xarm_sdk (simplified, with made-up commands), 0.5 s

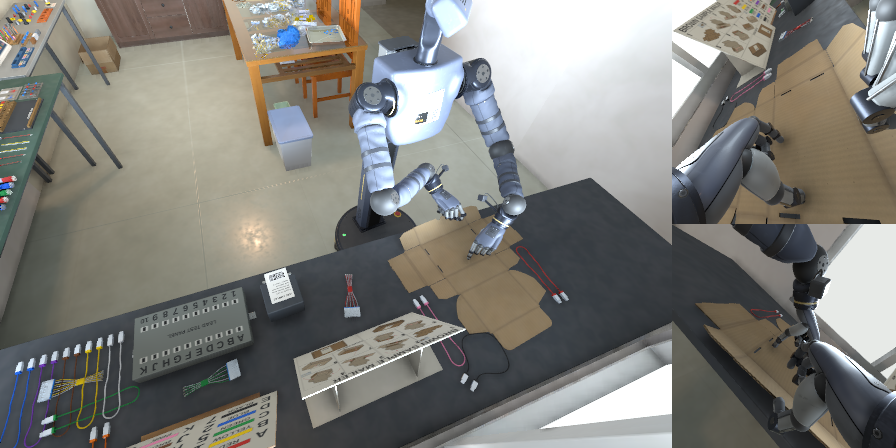R 371 41 42, 35 9 -93, 90 23 36, 30, tips 16 16 107, 16 78 108, 6 44 75, -10 40 66, -22 39 60. L 524 47 16, 2 -1 -100, -34 94 -1, 53, tips 15 2 124, 14 -89 125, 6 -44 69, -10 -41 62, -22 -40 56. Base. Camera 848 -732 1012, -54 28 -80, 44 90 2
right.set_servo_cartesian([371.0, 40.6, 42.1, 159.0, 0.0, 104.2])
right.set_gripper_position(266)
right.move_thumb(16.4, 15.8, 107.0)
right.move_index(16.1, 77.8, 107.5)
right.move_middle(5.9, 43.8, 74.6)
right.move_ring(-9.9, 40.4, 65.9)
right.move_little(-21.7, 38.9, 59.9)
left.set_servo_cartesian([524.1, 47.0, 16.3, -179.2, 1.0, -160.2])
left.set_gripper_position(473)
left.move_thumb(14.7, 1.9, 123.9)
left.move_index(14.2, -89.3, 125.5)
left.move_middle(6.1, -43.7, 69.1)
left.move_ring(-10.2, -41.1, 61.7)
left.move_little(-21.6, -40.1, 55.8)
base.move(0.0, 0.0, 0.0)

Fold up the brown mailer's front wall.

right.set_servo_cartesian([420.5, 35.4, 69.8, 141.7, -0.1, 103.2])
right.set_gripper_position(219)
right.move_thumb(13.2, 21.0, 104.4)
right.move_index(15.9, 77.7, 107.0)
right.move_middle(6.0, 43.8, 74.7)
right.move_ring(-10.7, 40.4, 66.1)
right.move_little(-21.0, 38.9, 59.7)
left.set_servo_cartesian([522.2, 51.8, -10.0, -180.2, 0.0, -160.3])
left.set_gripper_position(342)
left.move_thumb(15.5, -4.1, 124.9)
left.move_index(15.1, -89.3, 125.4)
left.move_middle(6.0, -43.7, 70.3)
left.move_ring(-9.8, -40.8, 63.1)
left.move_little(-20.8, -39.2, 57.2)
